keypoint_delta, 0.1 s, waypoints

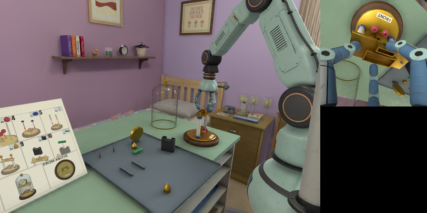R 246 276 974, -1 100 -2, -62 -2 -78, 51, tips 0 -34 147, 29 16 147, -29 17 147. Base. Camera 1298, 1 27 96, 100 -3 0

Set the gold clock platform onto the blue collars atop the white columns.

R499498501500499500500500500t500499500i497502498m498500500 B501500501
